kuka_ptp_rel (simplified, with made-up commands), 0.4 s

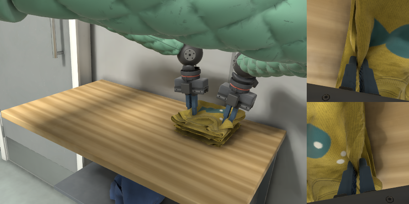R joints 77 52 -97 83 92 -67 29, 856 -389 877, 0 16 -99, 1 -99 -16, 7. L joints 84 -2 -109 61 97 -62 63, 856 -256 877, 0 -15 -99, 1 -99 15, 7. Torso joints 782. Base. Camera -14 -658 1283, 78 51 -37, 56 -82 5

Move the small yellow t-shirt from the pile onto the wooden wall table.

R: PTP_REL {A1 0.58, A2 0.43, A3 0.40, A4 0.79, A5 0.09, A6 -0.87, A7 0.37}
R: GRIP(6.3)
L: PTP_REL {A1 0.74, A2 0.40, A3 0.50, A4 0.97, A5 0.03, A6 -0.62, A7 0.49}
L: GRIP(6.3)
